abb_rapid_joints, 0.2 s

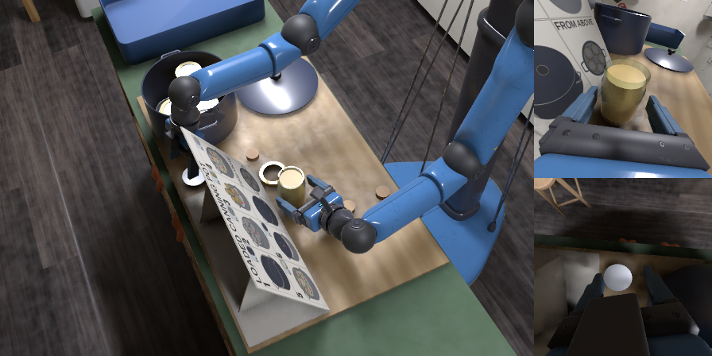R joints -6 52 47 1 -85 -5, 757 -145 73, 23 5 -97, 18 -98 -1, 71. L joints 7 15 82 71 -91 97, 556 64 56, 15 -93 -33, -99 -16 1, 86. Torso joints 686. Base. Camera 941 781 1288, -23 -53 -82, -87 48 -6
T_ROB_R: MoveAbsJ [-5.6,52.3,46.7,1.4,-85.5,-5.0], vmax, fine, tool0;
T_ROB_R: g_MoveTo 71.2;
T_ROB_L: MoveAbsJ [7.4,14.5,82.2,71.0,-90.6,97.5], vmax, fine, tool0;
T_ROB_L: g_MoveTo 85.6;
Set_torso [685.7];
Set_base [0.0,0.0,0.0];

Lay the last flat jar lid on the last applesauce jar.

T_ROB_R: MoveAbsJ [-6.5,51.7,44.1,0.9,-84.5,-3.5], vmax, fine, tool0;
T_ROB_L: MoveAbsJ [5.9,14.5,81.3,70.8,-87.9,97.0], vmax, fine, tool0;
Set_base [0.0,-0.1,0.0];
